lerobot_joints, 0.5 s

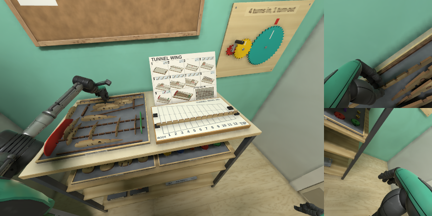R joints 91 113 -130 123 -157 18 -126, 301 -431 711, 0 0 -100, 100 0 0, 96, tips 15 -12 123, 21 106 124, 4 106 125, -13 107 122, -28 104 102. L joints 51 57 -25 68 42 -60 24, 628 559 885, 9 5 -99, -89 -45 -10, 0, tips 15 -40 125, 23 -54 125, 6 -54 126, -10 -40 58, -21 -40 53. Torso joints 219. Base. Head 15 30. Camera 155 24 1280, 74 23 -63, 26 -96 -4
{"right_j1.pos": 91.1, "right_j2.pos": 112.8, "right_j3.pos": -130.3, "right_j4.pos": 122.5, "right_j5.pos": -157.4, "right_j6.pos": 17.9, "right_j7.pos": -126.4, "right_grip.pos": 100, "right_thumb_x.pos": 15.0, "right_thumb_y.pos": -12.1, "right_thumb_z.pos": 123.0, "right_index_x.pos": 21.1, "right_index_y.pos": 105.7, "right_index_z.pos": 124.2, "right_middle_x.pos": 4.0, "right_middle_y.pos": 106.3, "right_middle_z.pos": 125.3, "right_ring_x.pos": -12.5, "right_ring_y.pos": 106.7, "right_ring_z.pos": 121.6, "right_little_x.pos": -28.1, "right_little_y.pos": 104.4, "right_little_z.pos": 102.2, "left_j1.pos": 51.2, "left_j2.pos": 56.7, "left_j3.pos": -25.0, "left_j4.pos": 68.1, "left_j5.pos": 42.4, "left_j6.pos": -60.1, "left_j7.pos": 24.2, "left_grip.pos": 0, "left_thumb_x.pos": 14.9, "left_thumb_y.pos": -39.8, "left_thumb_z.pos": 124.5, "left_index_x.pos": 23.1, "left_index_y.pos": -54.3, "left_index_z.pos": 125.2, "left_middle_x.pos": 6.0, "left_middle_y.pos": -54.4, "left_middle_z.pos": 125.6, "left_ring_x.pos": -9.6, "left_ring_y.pos": -40.5, "left_ring_z.pos": 57.7, "left_little_x.pos": -21.4, "left_little_y.pos": -40.3, "left_little_z.pos": 52.6, "t1.pos": 219.2, "forward.pos": 0.0, "left.pos": 0.0, "turn_left.pos": 0.0, "pan.pos": 15.5, "tilt.pos": 30.4}

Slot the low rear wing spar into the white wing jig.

{"right_j1.pos": 91.0, "right_j2.pos": 112.9, "right_j3.pos": -130.3, "right_j4.pos": 122.6, "right_j5.pos": -157.3, "right_j6.pos": 17.9, "right_j7.pos": -126.5, "right_grip.pos": 100, "right_thumb_x.pos": 14.9, "right_thumb_y.pos": -12.0, "right_thumb_z.pos": 123.1, "right_index_x.pos": 21.1, "right_index_y.pos": 105.6, "right_index_z.pos": 124.3, "right_middle_x.pos": 3.9, "right_middle_y.pos": 106.3, "right_middle_z.pos": 125.3, "right_ring_x.pos": -12.6, "right_ring_y.pos": 106.7, "right_ring_z.pos": 121.6, "right_little_x.pos": -28.2, "right_little_y.pos": 104.3, "right_little_z.pos": 102.2, "left_j1.pos": 60.4, "left_j2.pos": 58.5, "left_j3.pos": -26.3, "left_j4.pos": 69.4, "left_j5.pos": 44.4, "left_j6.pos": -68.9, "left_j7.pos": 22.1, "left_grip.pos": 0, "left_thumb_x.pos": 16.3, "left_thumb_y.pos": -51.5, "left_thumb_z.pos": 120.6, "left_index_x.pos": 22.6, "left_index_y.pos": -50.0, "left_index_z.pos": 123.5, "left_middle_x.pos": 5.5, "left_middle_y.pos": -48.1, "left_middle_z.pos": 122.8, "left_ring_x.pos": -10.4, "left_ring_y.pos": -42.5, "left_ring_z.pos": 55.9, "left_little_x.pos": -21.2, "left_little_y.pos": -40.7, "left_little_z.pos": 52.0, "t1.pos": 219.1, "forward.pos": 0.0, "left.pos": 0.0, "turn_left.pos": 0.0, "pan.pos": 15.4, "tilt.pos": 30.4}
